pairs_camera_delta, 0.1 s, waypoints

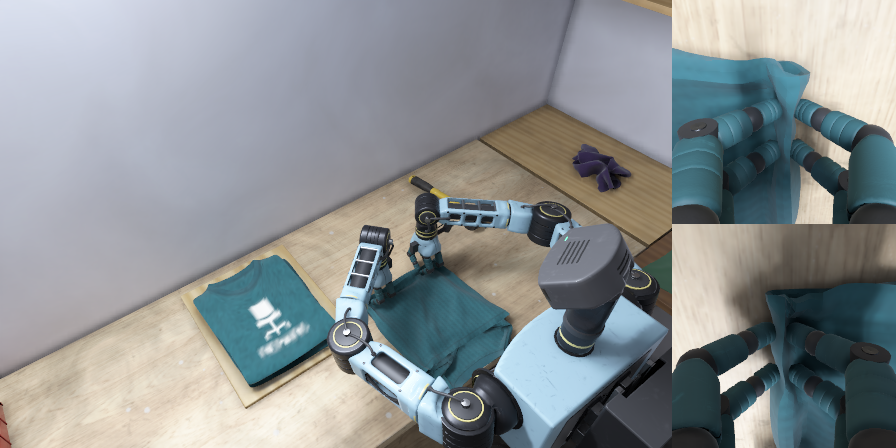R 259 126 1489, 9 74 66, 55 52 -65, 4, tips 19 -12 128, 19 8 127, -19 10 128, -19 -10 128. L 115 202 1422, 8 74 67, -56 -52 65, 5, tips 18 13 128, 19 -8 127, -19 -9 127, -19 10 128. Base. Camera 2049, -5 -71 -71

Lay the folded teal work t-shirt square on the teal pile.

R: position x=-2 y=-28 z=-28 rotation rx=+0.4 ry=-0.7 rz=+0.0 grip=-4 thumb thumb_x=+0 thumb_y=+18 thumb_z=-9 index index_x=+0 index_y=-24 index_z=-14 middle middle_x=+0 middle_y=-25 middle_z=-14 ring ring_x=+0 ring_y=+28 ring_z=-17 | L: position x=-2 y=-28 z=-28 rotation rx=-0.2 ry=+0.0 rz=+0.0 grip=-5 thumb thumb_x=+0 thumb_y=-18 thumb_z=-8 index index_x=+0 index_y=+24 index_z=-13 middle middle_x=+0 middle_y=+24 middle_z=-14 ring ring_x=+0 ring_y=-28 ring_z=-17 | base forward=+0 left=+0 turn_left=+0.0
